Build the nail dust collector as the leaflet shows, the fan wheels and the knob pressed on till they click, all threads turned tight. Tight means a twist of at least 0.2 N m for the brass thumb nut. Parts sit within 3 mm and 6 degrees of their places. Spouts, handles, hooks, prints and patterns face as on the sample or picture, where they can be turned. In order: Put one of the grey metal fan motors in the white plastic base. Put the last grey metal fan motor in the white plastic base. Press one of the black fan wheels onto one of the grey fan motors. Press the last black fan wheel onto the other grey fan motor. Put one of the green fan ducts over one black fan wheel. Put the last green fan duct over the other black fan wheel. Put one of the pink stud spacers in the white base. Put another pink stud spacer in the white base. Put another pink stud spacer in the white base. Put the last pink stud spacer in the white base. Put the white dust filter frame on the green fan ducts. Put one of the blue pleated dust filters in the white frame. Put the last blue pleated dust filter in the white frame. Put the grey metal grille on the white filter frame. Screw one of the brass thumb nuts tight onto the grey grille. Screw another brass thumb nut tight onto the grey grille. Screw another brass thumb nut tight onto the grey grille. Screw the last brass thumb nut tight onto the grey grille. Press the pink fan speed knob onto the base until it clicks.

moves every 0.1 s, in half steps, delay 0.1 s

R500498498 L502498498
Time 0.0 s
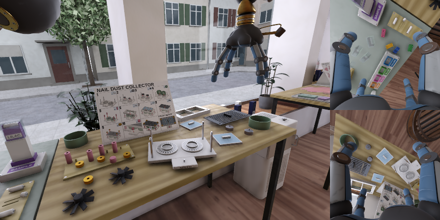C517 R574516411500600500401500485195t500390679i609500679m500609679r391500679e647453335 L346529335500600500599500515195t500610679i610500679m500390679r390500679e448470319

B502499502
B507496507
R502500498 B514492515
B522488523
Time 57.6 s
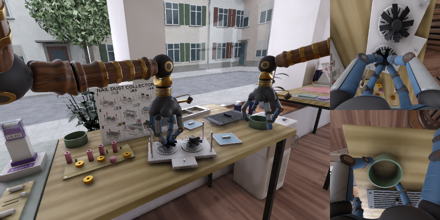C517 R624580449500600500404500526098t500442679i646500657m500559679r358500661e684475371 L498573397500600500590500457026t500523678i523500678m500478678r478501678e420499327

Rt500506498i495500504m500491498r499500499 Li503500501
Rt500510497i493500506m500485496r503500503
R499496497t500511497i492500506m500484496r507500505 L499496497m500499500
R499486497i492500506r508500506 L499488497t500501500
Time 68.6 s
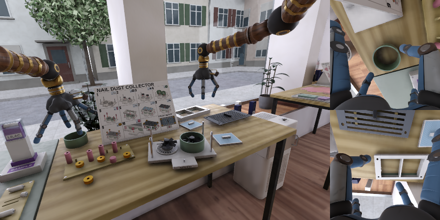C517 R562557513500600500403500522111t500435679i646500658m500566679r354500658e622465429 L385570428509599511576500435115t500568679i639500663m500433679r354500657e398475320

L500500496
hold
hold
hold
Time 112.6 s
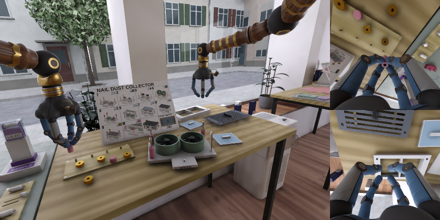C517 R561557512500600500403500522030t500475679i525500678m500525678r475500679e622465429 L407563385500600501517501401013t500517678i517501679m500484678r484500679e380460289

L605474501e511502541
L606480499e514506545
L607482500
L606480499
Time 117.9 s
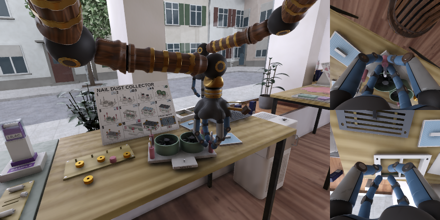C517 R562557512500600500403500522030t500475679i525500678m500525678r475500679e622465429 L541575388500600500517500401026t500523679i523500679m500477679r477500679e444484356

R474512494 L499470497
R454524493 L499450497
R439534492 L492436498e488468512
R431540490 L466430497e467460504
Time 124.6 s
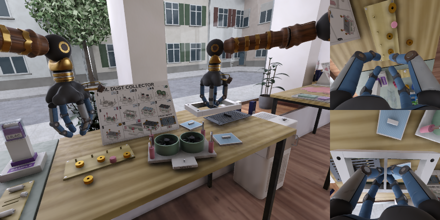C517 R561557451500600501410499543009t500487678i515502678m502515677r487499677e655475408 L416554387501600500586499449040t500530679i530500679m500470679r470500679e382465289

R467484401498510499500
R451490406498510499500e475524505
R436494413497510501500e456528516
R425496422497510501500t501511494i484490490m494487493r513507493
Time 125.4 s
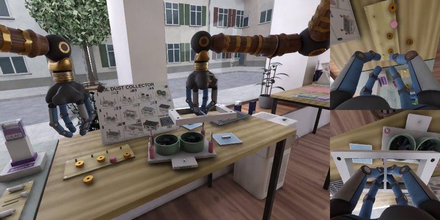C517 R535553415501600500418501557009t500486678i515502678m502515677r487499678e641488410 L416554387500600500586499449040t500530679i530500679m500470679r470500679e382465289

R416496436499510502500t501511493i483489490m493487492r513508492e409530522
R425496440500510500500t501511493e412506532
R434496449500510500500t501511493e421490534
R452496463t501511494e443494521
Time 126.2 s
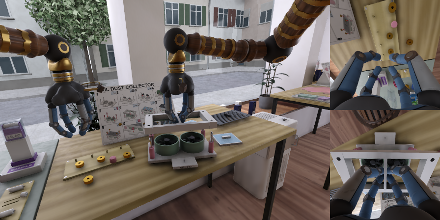C517 R511553397501600500424500564009t500486678i515501678m502515677r487499678e612492418 L415554386501600500586499449040t500530679i530500679m500470679r470500679e382465289

Rt502511493m492487492
Rt502511493
R503498499t502511493
Rt502511494
R504500500t502511494m491487493
R504500502t502511494
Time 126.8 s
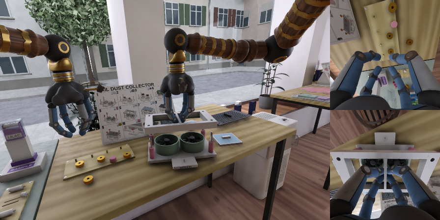C517 R511553398500600500423500564009t500486678i515501678m502515677r487499678e612493418 L415554386501600500586499449040t500530679i530500679m500470679r470500679e382465289

Rt502511494r513510492
Rt502511494m491487492
Rt502511494
R502502496t502511493
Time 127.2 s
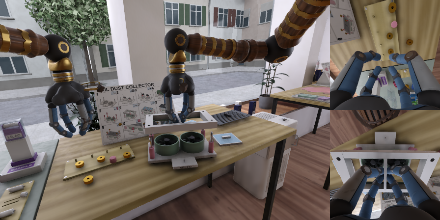C517 R511553398500600500423500564009t500486678i515501678m501515678r487499678e613493418 L415554386501600500586499449040t500530679i530500679m500470679r470500679e382465289

R503514495t502511493
R504524496500498500500t502511493
R504522497t502511494m490487492
R501516498t502511494
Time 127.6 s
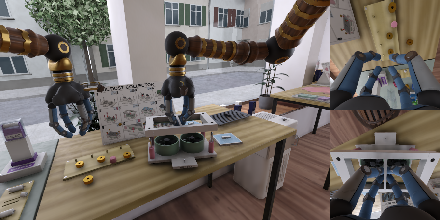C517 R511556397500600500423500564009t500486678i515501678m501515677r487499678e613494417 L415554386501600500586499449040t500530679i530500679m500470679r470500679e382465289

R501512498t502511494
R503508499502500501500t502511494
R503504499t502511493
Rt502511493
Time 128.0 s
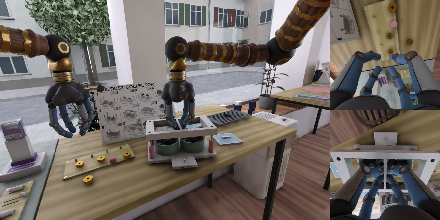C517 R511560397500600500423500564009t500486678i515501678m501515677r487499678e613495416 L415554386501600500586499449040t500530679i530500679m500470679r470500679e382465289

Rt502511493
Rt502511494m490487492
R501502498t502511494
R501514498t502511494
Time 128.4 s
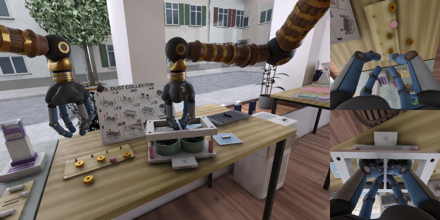C517 R511560397500600500423500564009t500486678i515501678m501515677r487499678e614495416 L415554386501600500586499449040t500530679i530500679m500470679r470500679e382465289

R503524499t502511494
R503530499t502511493
R501530498t501507496i490496494m496492495r508504495
R501524498500500500500t500501499i498499499m499499499r501501499
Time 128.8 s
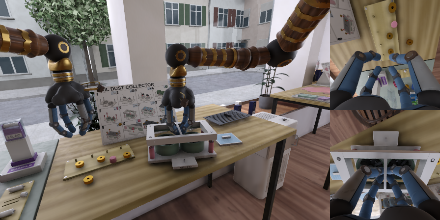C517 R511566397500600500423500564009t500486678i515501678m501515677r487499678e614497415 L415554386501600500586499449040t500530679i530500679m500470679r470500679e382465289

R503516499t500499500i501500500m500501500r499500500
Rt500498500i501499500m499501500r498500500
Rt500498500i502499500m499502500r498501500
Rt500498500i502499500m499503500r497501500
Rt500492500i508498500m498508500r491501500
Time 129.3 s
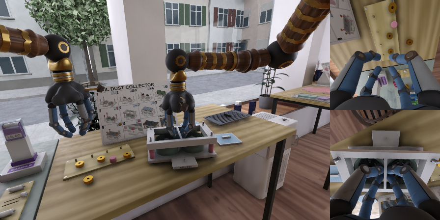C517 R511569397501600500423500564014t500484678i517502678m502517678r485498678e614498414 L415554386501600500586499449040t500530679i530500679m500470679r470500679e382465289

Rt500491500i509498500m498508501r491501501
Rt500494500i506498500m499506501r493501501
Ri502499500m500501501
R503496499i499500501m500500501e496494507
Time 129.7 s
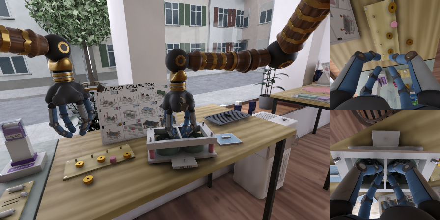C517 R511569397501600500423500564030t500475678i525500678m500525678r476499678e614498414 L415554386501600500586499449040t500530679i530500679m500470679r470500679e382465289

R503486499e496490509
R505472498
R513458502
R531454509t500498501i503500500m500502500r497500501
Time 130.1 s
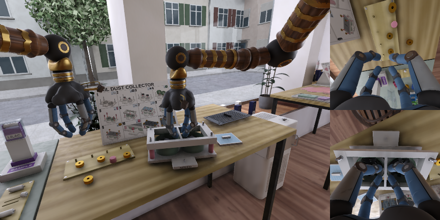C517 R512567397500600500423500564030t500475678i525500679m500525679r475500679e614496415 L415554386501600500586499449040t500530679i530500679m500470679r470500679e382465289

R560460519
R582472527t500498500r498500500
R594484531e593466484
R596492532e595462480
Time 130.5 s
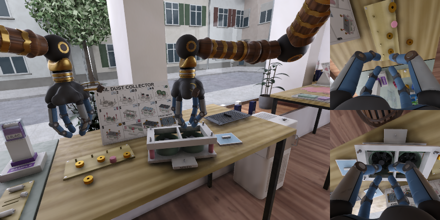C517 R523557401500600501423500564034t500473679i527500679m500527679r473500679e626491414 L415554386501600500586499449040t500530679i530500679m500470679r470500679e382465289

R596500532
R592510530498498499500
R590522529
R590530529
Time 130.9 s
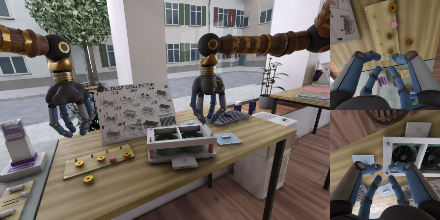C517 R544558409500600500422500563034t500473679i528500679m500527679r473500679e648484407 L416554386501600500586499449040t500530679i530500679m500470679r470500679e382465289

R589536528
R579542526
R557548519e534490472
R535546511
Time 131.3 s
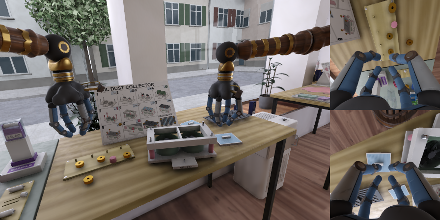C517 R561564414500600500422500563034t500473679i528500679m500527679r473500679e664480396 L416554386501600500586500449040t500530679i530500679m500470679r470500679e382465289

R516534504501498498500
R504520500
R501508498
hold
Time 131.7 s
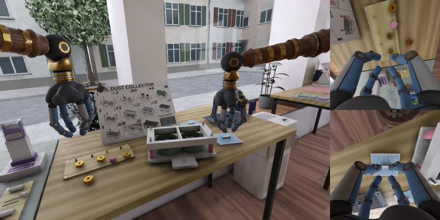C517 R567574417501600500422501562034t500473679i528500679m500527679r473500679e666480394 L416554387501600500586499449040t500530679i530500679m500470679r470500679e382465289

hold
hold
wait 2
R497498496
hold
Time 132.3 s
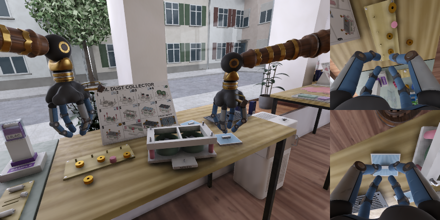C517 R568574417501600500422501562034t500473679i528500679m500527679r473500679e666480394 L416554387500600500586500449040t500530679i530500679m500470679r470500679e382465289

hold
hold
R499512497
R498526499
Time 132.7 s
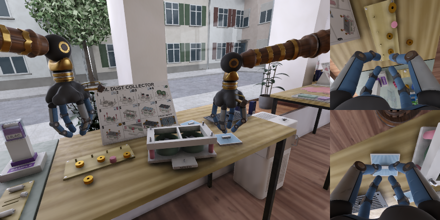C517 R567574417501600500422501562034t500473679i528500679m500527679r473500679e666480394 L416554387500600500586500449040t500530679i530500679m500470679r470500679e382465289

R498534499
R501538498501500503500t500502500i496500499m500497499r502500500
R502532496t500504500i494500499m500494499r505500500
R502520496t500504500i494500500m500495500
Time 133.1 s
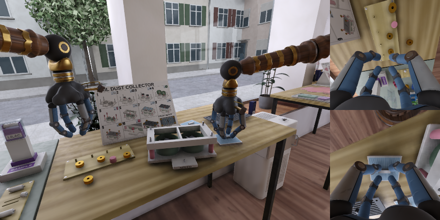C517 R567582417500600500422500562032t500474679i526500679m500526679r474500679e665484393 L416554387501600500586499449040t500530679i530500679m500470679r470500679e382465289

Rt500504500i495500500m500496500r505500500
Rt500504500i495500500m500496500r505500500
Rt500504500i495500500m500495500r505500500
R501502498t500504500i501500500m499500500r499500500
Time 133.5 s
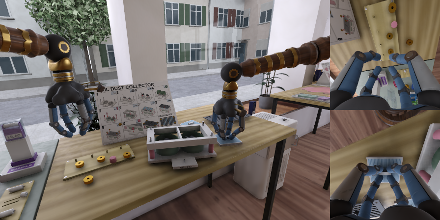C517 R567584417499600500422499562022t500479679i520500679m500521679r479500679e665485392 L416554386500600500586500449040t500530679i530500679m500470679r470500679e382465289

Rt500501499i497500498m500497498r503500498
Rt500504497i492500495m500493495r508500495
Rm501492496
Ri493501497r507499497
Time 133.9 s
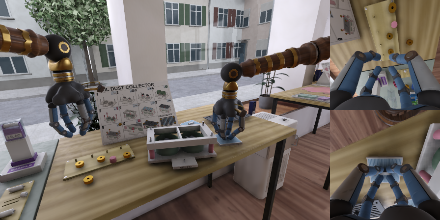C517 R567584417500600500422500562019t500481678i518499678m499519678r480501678e665485392 L416554387501600500586499449040t500530679i530500679m500470679r470500679e382465289

Ri495502498
R501494498
R501486498
R501478498
R499472497
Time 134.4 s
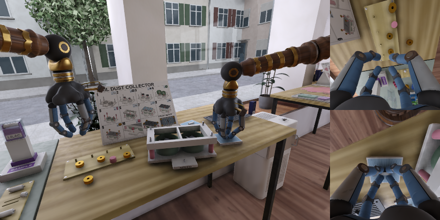C517 R567582417500600500422499562018t500481678i518499678m499519678r481501678e665484392 L416554387500600500586499449040t500530679i530500679m500470679r470500679e382465289

R499462497i495503497r506497497
R501452498
R501440498
R500434500
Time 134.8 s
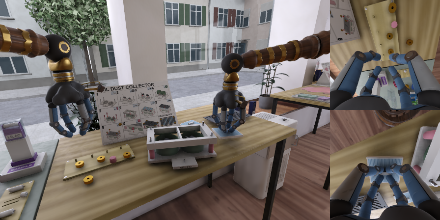C517 R567573417499600500422499562018t500481678i518499678m499519678r481500678e666481393 L416554387500600500586500449040t500530679i530500679m500470679r470500679e382465289

R499430497i495504498m503495498
R496432496498496499500
R480440490500480500500
R465450485501462498500e471460555
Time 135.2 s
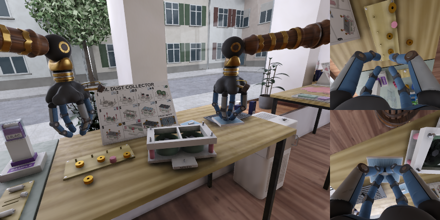C517 R566559416500600500420500560019t500481678i518499678m499519678r481500678e668475395 L416554387500600500586500449040t500530679i530500679m500470679r470500679e382465289

R451470478501448498500
R441490475500442500500
R435498470497440501500i495504497m503494497r506496497
R436498471500440500500
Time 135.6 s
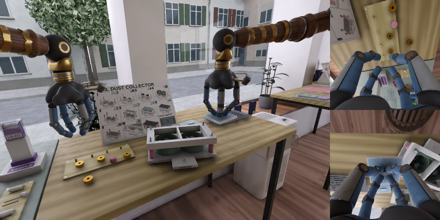C517 R555554412500600500403500524019t500481678i518499678m499519678r481500678e660468407 L416554387500600500586499449040t500530679i530500679m500470679r470500679e382465289

R436500471500440500500
R437502469500440500500
R436502471500440500500
R438502472499442502500
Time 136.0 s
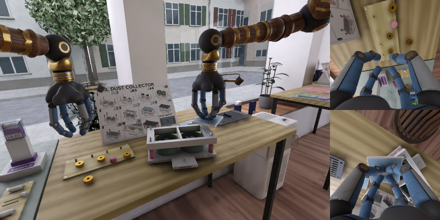C517 R541554406500600500402501478019t500481678i518499678m499519678r481500678e644466419 L416554387500600500586500449040t500530679i530500679m500470679r470500679e382465289

R442502473499442502500e424482541
R450502475499442502500e429478536
R459502480500446500500
R470502485500454500500
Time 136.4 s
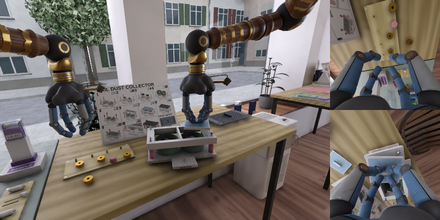C517 R528555400500600500421500438019t500481678i518499678m499519678r481500678e627462428 L416554387500600500586499449040t500530679i530500679m500470679r470500679e382465289

R480500490499470502500
R488498492499486502500m504494497r506496497
hold
hold
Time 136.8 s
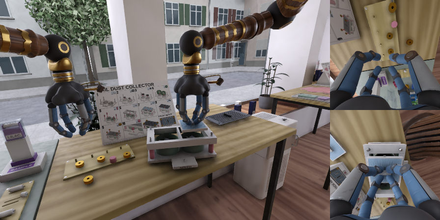C517 R524555399500600499435500424019t500481678i518499678m500519678r481500678e620460431 L415554386501600500586499449040t500530679i530500679m500470679r470500679e382465289

hold
R501500498
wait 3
R504500497
hold
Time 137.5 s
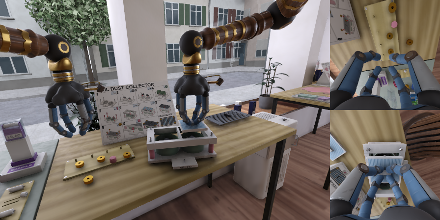C517 R524555399500600499435500424019t500481678i518499678m500519678r481500678e620460431 L416554386501600500586499449040t500530679i530500679m500470679r470500679e382465289

R503498499
hold
hold
R501514498502500501500
R503526499501498503500
